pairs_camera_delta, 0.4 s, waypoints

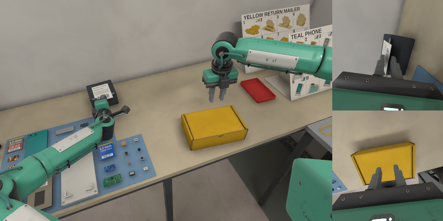R 189 -49 795, 4 71 70, 98 -18 13, 30. L -275 -49 934, -24 -55 80, 10 81 58, 15. Base. Camera 687, -3 -71 -70

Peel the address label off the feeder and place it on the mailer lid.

R: position x=+0 y=+0 z=+0 | L: position x=+0 y=-1 z=+0 rotation rx=+0.0 ry=+0.0 rz=+0.0 grip=-15 | base forward=+0 left=+0 turn_left=+0.0
